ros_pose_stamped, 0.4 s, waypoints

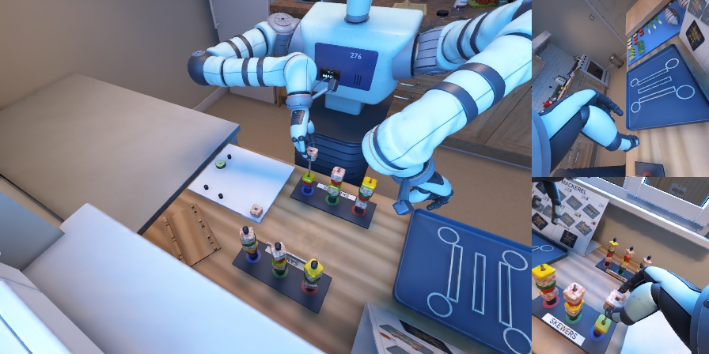R 424 38 177, -3 40 -92, 100 3 -2, 14, tips 13 21 104, 13 57 105, 6 37 53. L 496 295 200, -4 -2 -100, 55 -84 0, 27, tips 13 -12 105, 13 -67 105, 5 -37 62. Base. Camera 857 199 634, -52 -38 -77, -51 86 -8
right_pose: {position: {x: 0.4239, y: 0.0376, z: 0.1769}, orientation: {x: -0.685, y: -0.700, z: -0.136, w: 0.152}}
right_gripper: {position: 0.0141}
right_thumb: {thumb_x: 0.0130, thumb_y: 0.0207, thumb_z: 0.1044}
right_index: {index_x: 0.0130, index_y: 0.0573, index_z: 0.1049}
right_middle: {middle_x: 0.0057, middle_y: 0.0373, middle_z: 0.0534}
left_pose: {position: {x: 0.4962, y: 0.2954, z: 0.2000}, orientation: {x: 0.959, y: 0.284, z: -0.021, w: 0.006}}
left_gripper: {position: 0.0272}
left_thumb: {thumb_x: 0.0132, thumb_y: -0.0119, thumb_z: 0.1047}
left_index: {index_x: 0.0126, index_y: -0.0667, index_z: 0.1054}
left_middle: {middle_x: 0.0052, middle_y: -0.0368, middle_z: 0.0621}
base: {forward: 0.0000, left: 0.0000, turn_left: 0.000}

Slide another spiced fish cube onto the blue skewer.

right_pose: {position: {x: 0.4237, y: 0.0370, z: 0.1515}, orientation: {x: -0.684, y: -0.701, z: -0.134, w: 0.152}}
right_gripper: {position: 0.0000}
right_thumb: {thumb_x: 0.0130, thumb_y: 0.0269, thumb_z: 0.1027}
right_index: {index_x: 0.0139, index_y: 0.0499, index_z: 0.1032}
right_middle: {middle_x: 0.0057, middle_y: 0.0374, middle_z: 0.0534}
left_pose: {position: {x: 0.4963, y: 0.2957, z: 0.1999}, orientation: {x: 0.959, y: 0.283, z: -0.017, w: 0.007}}
left_gripper: {position: 0.0275}
left_thumb: {thumb_x: 0.0133, thumb_y: -0.0115, thumb_z: 0.1047}
left_middle: {middle_x: 0.0052, middle_y: -0.0369, middle_z: 0.0619}
base: {forward: 0.0001, left: 0.0000, turn_left: 0.000}
